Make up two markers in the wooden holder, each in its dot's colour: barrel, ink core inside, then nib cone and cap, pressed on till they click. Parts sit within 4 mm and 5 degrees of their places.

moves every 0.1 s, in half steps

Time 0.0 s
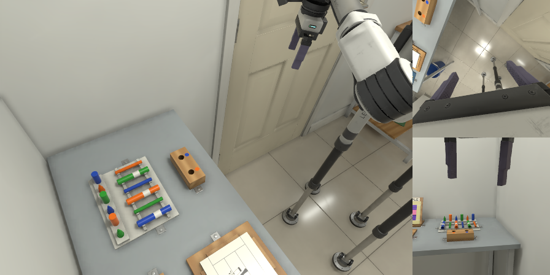C550 R569612420489599492514509599110e584573337

hold
B505500500
B516500500
B532500500
B547500500
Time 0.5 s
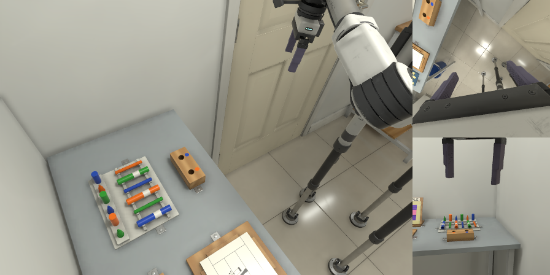C550 R565612416489599492514509599110e580573332

B557500500
B560500500
B557500500
B549500500
B537500500
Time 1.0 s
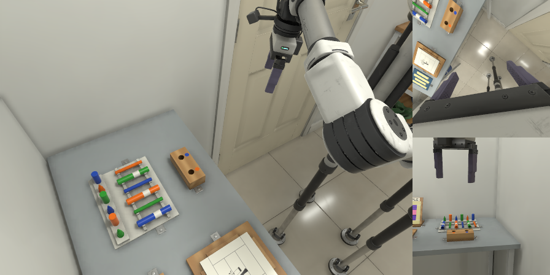C550 R546612393490599493514509599110e561573311

B521500500
hold
hold
hold
hold
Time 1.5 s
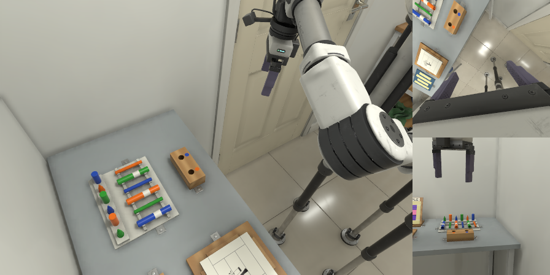C550 R543612390489599492514509599110e558573307

hold
hold
hold
R488508486500500500460
R472520471500498503460
R453532451500494506460
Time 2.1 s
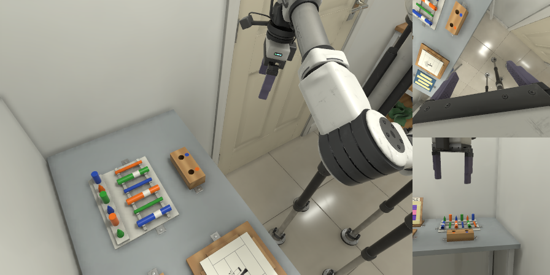C550 R540614387489599492514509599110e558574304

R440542436499490511500
R431548425497484518500
R424548420498480525460e526522441
R423548419498476528460e526524444
R423550419496476529460
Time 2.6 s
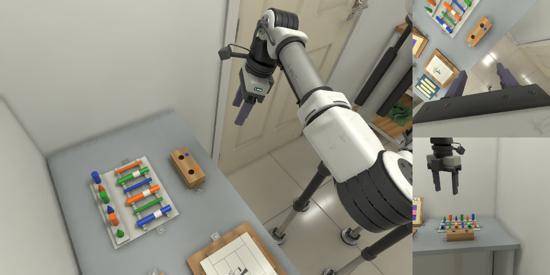C550 R523625368474596488497511599061e564580290

R423550419496476529468
R423548419498476531500
R423548419498474531500
R423546419498474531500
R424546418498474531500
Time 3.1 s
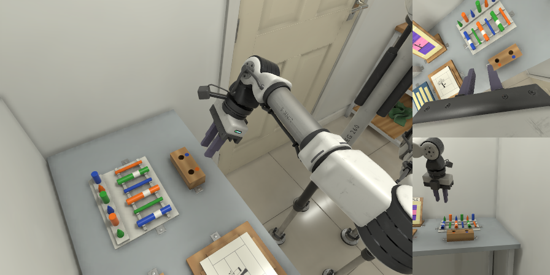C550 R503638348454586478473510596029e570585280

R424546418498474531500
R424546418496474529500
R424548418496476529500
R428556422497480527500
R437562430498482523500
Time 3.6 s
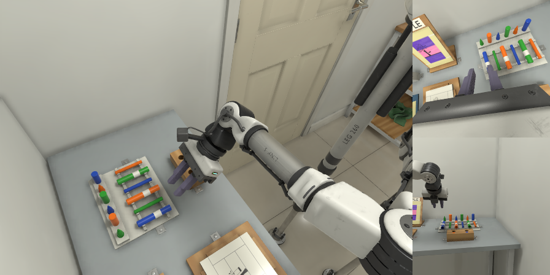C550 R486649328441573465453504588029e571593275

R457566453499488514500
R476564475
R491548492500498503500
R496530498
R498514501
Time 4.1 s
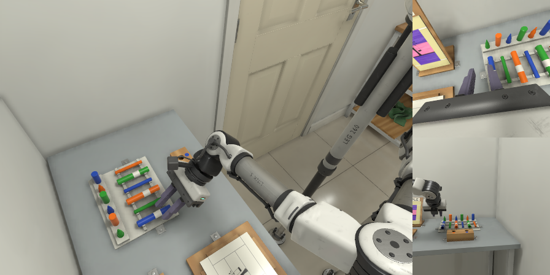C550 R478664320437567460447500585029e569602275

R500506500
hold
hold
hold
R482508507
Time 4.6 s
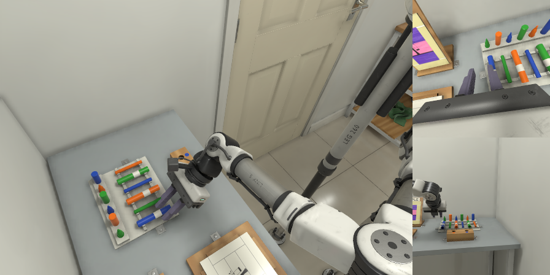C550 R478665320437567460447500585029e569603275

R464520510
R455540512
R458556510
R472558508
R490552503
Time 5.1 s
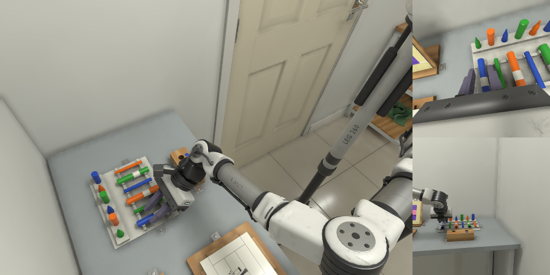C550 R469675322438567460447500585029e563610281

R500536500
R500522500
R498510501
hold
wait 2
R502500499500500500481
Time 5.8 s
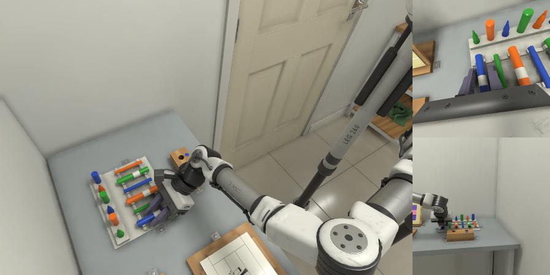C550 R469681322437567460447500585029e562614281

hold
R500500500
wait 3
R502500499500498500492
hold
hold
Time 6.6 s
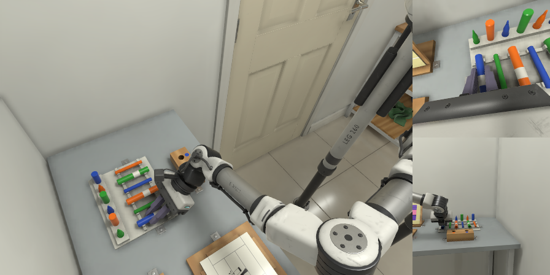C550 R469681322437567460446500584017e562614281

R500480500499500498500
R502462506495506497500
R511450528477526485500e490442516
R519454550457546471500
R521464558443562462500
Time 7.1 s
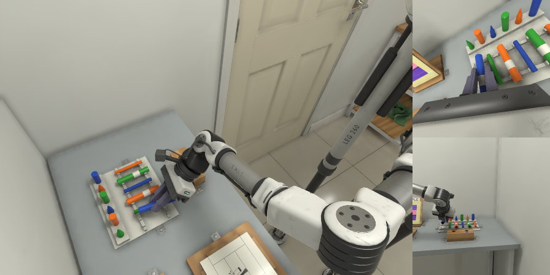C550 R471671329438567460468524592017e561604284

R520474554438570455500
R519480550437574454500
R519480553437574454500
R519480553435574455500e488456542
R519480550435576455500e489476533
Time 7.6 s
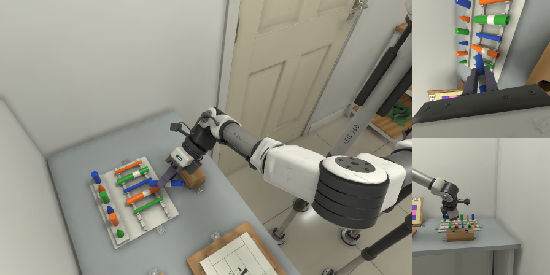C550 R476666342440570461541569559017e557588296

R519482550438576455500e490492525
R517482551438576455500e490498522
R519482550437576457500e490494525
R519480553437578457500e488500523
R519480550438578455500e490496525
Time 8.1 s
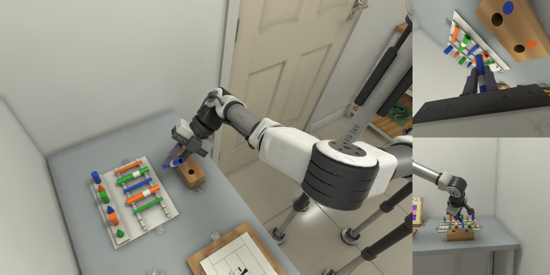C550 R481661355441572462581554478017e554586302

R517482551440578457500e488500526
R519478553440578457500e488502526
R523480557442574460500e488500532
R520488554456558470500e487498537
R517500551470538481500e488494539
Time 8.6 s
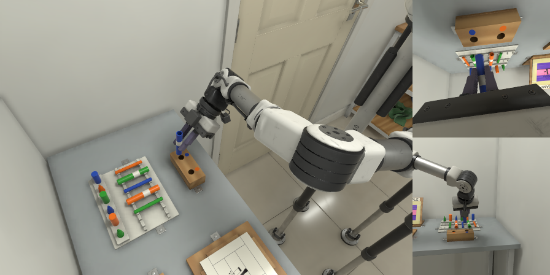C550 R486657369443573463558505419017e551586310

R510512531485518489500
R505518512
R500514500
R499508498
hold
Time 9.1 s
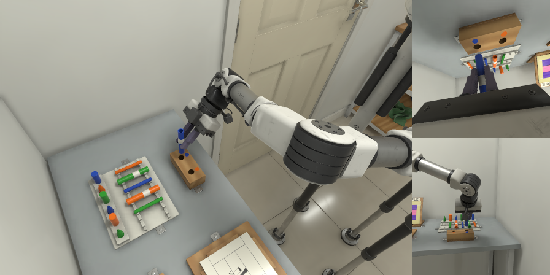C550 R487660372443574463554500416017e549587313

R500500500500502500500
hold
hold
hold
R499502498
R499508498
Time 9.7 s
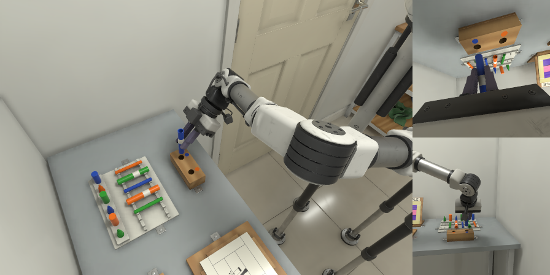C550 R487660371443574464554500416017e550586313

R499512498
R500512500498500501500
R500512500
R500512500
R499512498
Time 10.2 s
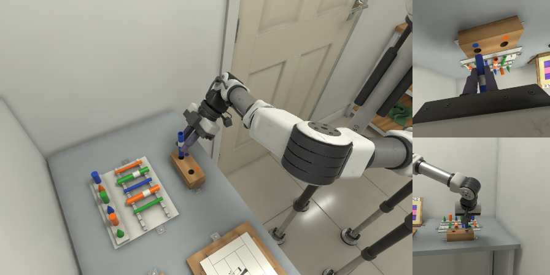C550 R487663371443573463554499416017e549588314

R499512498501500502500
R499512498
R500512500
R500512500498500501500
R500512500
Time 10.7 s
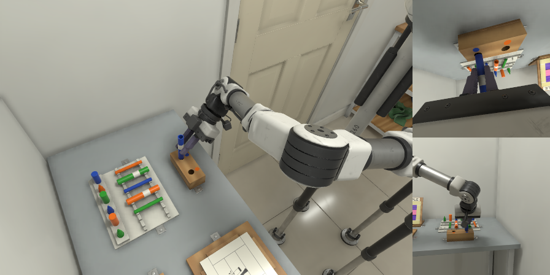C550 R487666371442573463554500416017e548590314

R500512500
R500512500
R500514500
R500512500
R500512500
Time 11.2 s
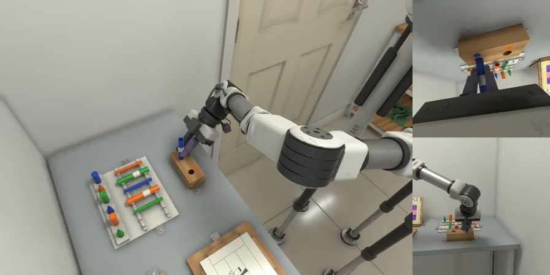C550 R486670371442572463554500416017e548591314

R500512500
R500512500
R500512500
R500512500
R500510500
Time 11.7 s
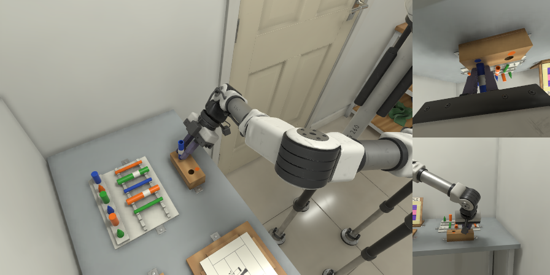C550 R487672371442572463554500416017e547593315

hold
hold
hold
R500500500500500500512
hold
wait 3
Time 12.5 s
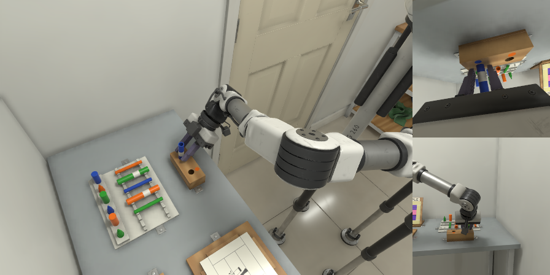C550 R487673371442572463554500416029e547594315

hold
hold
hold
hold
hold
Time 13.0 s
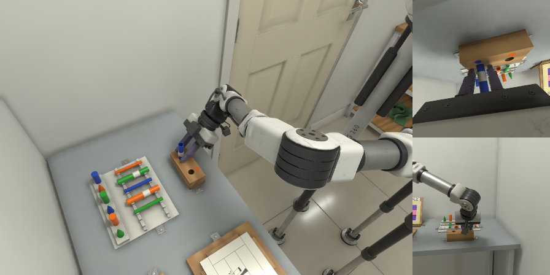C550 R487673371442572463554500416029e547594315

hold
hold
hold
hold
hold
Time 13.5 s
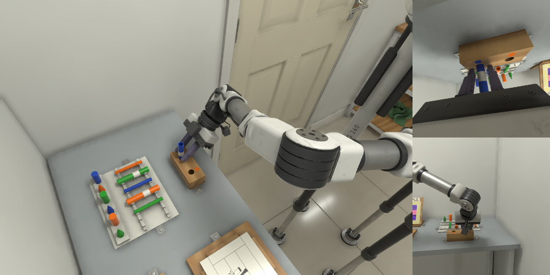C550 R487673371442572463554500416029e547594315

hold
hold
R500480500
R500456500
R499424498
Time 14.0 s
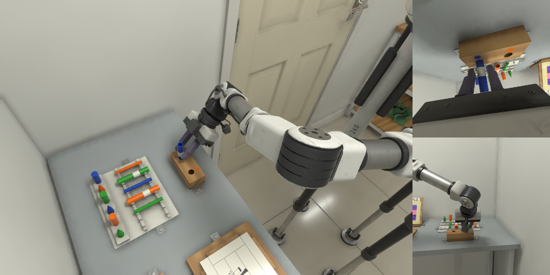C550 R486669371442572463554500416029e548591315

R493410492503496500500
R478426471515480508500
R463458450530462519500
R460490450546442532500
R467506462555430540500
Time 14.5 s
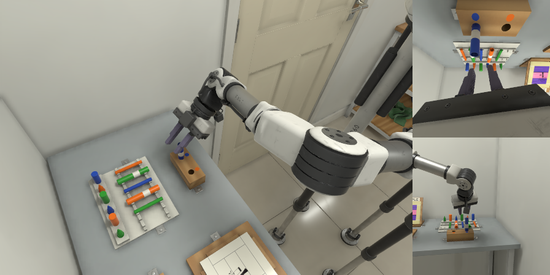C550 R480655363442572463571522433029e552586307

R476514468560424543500e497554469
R476514468562422545500
R476514468565422545500
R475512471565422545500
R477512470563424543500
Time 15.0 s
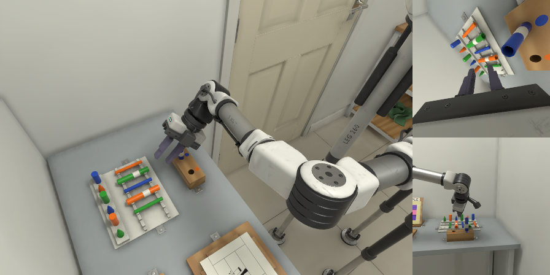C550 R474658355440570462572568513029e551600300

R477512470562424545500
R476512468563424546500
R475514471565424545500
R476514468565426545500e510576484
R477514470566426546500
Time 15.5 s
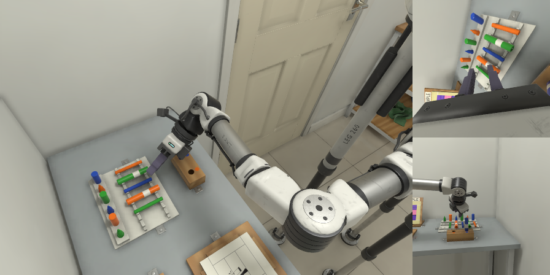C550 R468661348439569461511557582029e553617295

R477516470566426546500e509556492
R477520473562428545500e509532492
R479530476551440538500e506518495
R484540482540456529500e506520495
R492536488524476516500
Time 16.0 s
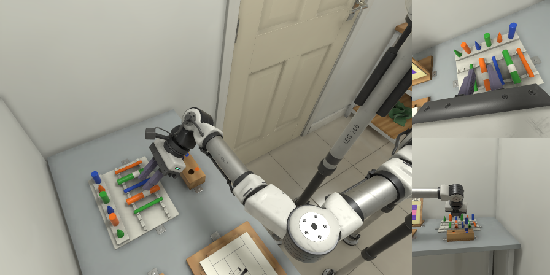C550 R463668341437567460450505586029e555627294

R497526497
R500514500501498502500
R501506502
R500502500
hold
